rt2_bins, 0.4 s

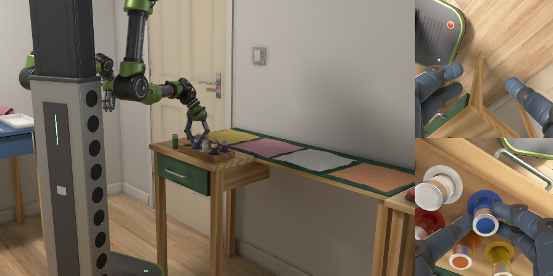R 346 -295 853, 0 0 -100, -23 97 0, 18, tips 0 -18 145, 12 17 146, -12 17 146. L 360 200 953, 0 0 -100, 94 34 0, 45, tips 0 32 146, 12 -30 147, -12 -30 147. Base. Camera -1338 -1252 1337, 86 46 -24, 47 -88 0

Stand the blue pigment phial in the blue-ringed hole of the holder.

0 128 129 127 128 128 128 201 128 115 131 128 141 131 128 140 131 128 128 128 128 128 128 163 128 128 128 128 128 128 128 128 128 128 128 128
